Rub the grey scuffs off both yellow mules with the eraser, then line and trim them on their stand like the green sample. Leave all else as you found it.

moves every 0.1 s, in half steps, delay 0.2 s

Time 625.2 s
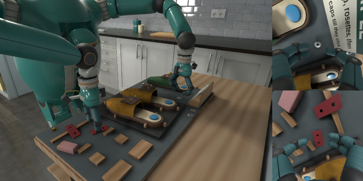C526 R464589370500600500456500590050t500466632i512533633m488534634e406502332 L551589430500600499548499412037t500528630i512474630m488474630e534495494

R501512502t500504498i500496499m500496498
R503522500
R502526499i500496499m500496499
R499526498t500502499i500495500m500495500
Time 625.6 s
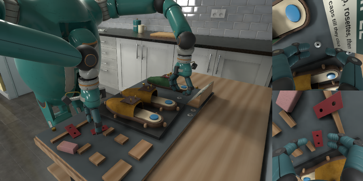C526 R464592370500600500456500590044t500469630i512530631m488530631e407504332 L551589430500600499548499412037t500528630i512474630m488474630e534495494

R498522501t500503500i500499500m500499500
R500516500
Rt500504500i500498500m500498500
R500504500t500499500i500499500m500499500
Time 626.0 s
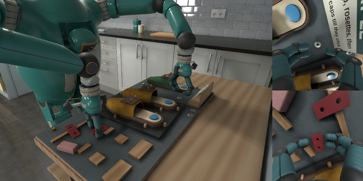C526 R464596370500600500456500590038t500472629i512527630m488527630e408507333 L551589430500600499548499412037t500528630i512474630m488474630e534495493

Rt500499500
Rt500499500
Ri500499500m500499500
R500502497t500502500i500497500m500498500
R500500497m500497500
Rt500503500
Ri500498500m500498500
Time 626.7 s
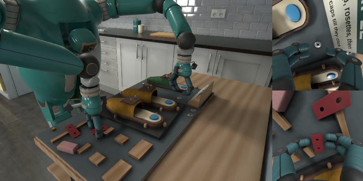C526 R464596370500600500456500590035t500473629i512525630m488525630e408507333 L551589430500600499548500412037t500528630i512474630m488474630e534495493

Rt500503499i500498500m500498500
Ri500498500m500498500
Ri500498500m500498500
Rt500502500i500498500m500498500
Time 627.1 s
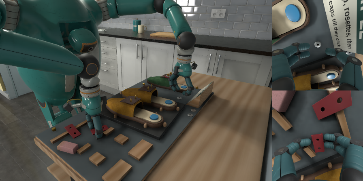C526 R464596370500600500456500590030t500476629i512522630m488523630e408507332 L551589430500600499548499412037t500528630i512474630m488474630e534495494

Rt500503501i500497501m500497501
Rt500504501i500496501m500496501
Rt500504501i500496501m500496501
Rm500496500
Rt500500499i500500499m500499499
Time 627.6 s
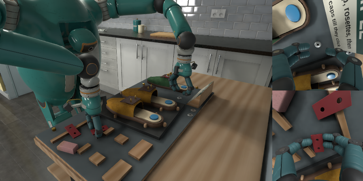C526 R464596370500600500456500590023t500479629i512519630m488519631e408507333 L551589430500600499548499412037t500528630i512474630m488474630e534495494

R500500500t500502498i500498498m500498498
hold
Rt500503498i500497499m500497499
Rt500503499
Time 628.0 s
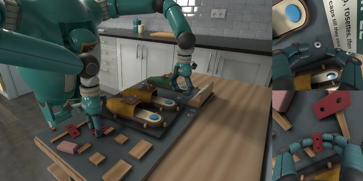C526 R464596370500600500456500590022t500479629i512518630m488518630e408507332 L551589430500600500548500412037t500528630i512474630m488474630e534495493

hold
hold
hold
R502502499
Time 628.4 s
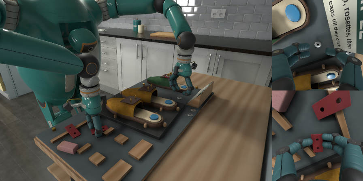C526 R464596370500600500456500590022t500479629i512518630m488518630e408507332 L551589430500600499548499412037t500528630i512474630m488474630e534495494

hold
R500502500
hold
hold
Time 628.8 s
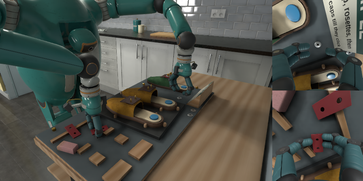C526 R464596370500600500456500590022t500479629i512518630m488518630e408507333 L551589430500600499548499412037t500528630i512474630m488474630e534495494

R504482502 L500512500500492500500t500495500i500505500m500505500
R507458507 L500524500500486500500
R519438516500498500500 L498528501500490500500i500505500
R530426528500494500500 L497526500500496500500t500497500i500504500m500504500
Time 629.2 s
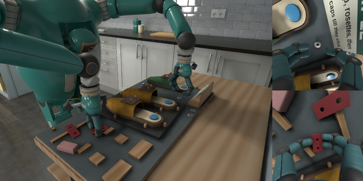C526 R465594370500600500456500590022t500479629i512518630m488518631e408505332 L551591430500600499551499414033t500526630i512475631m488475630e534497493

R543426543500486500500 L499522498
R556430554500480500500 L500516500t500498500
R566440561501478502500e576472534 Lt500500499i500502500
R569450566501476502500 Lt500499499i500501500
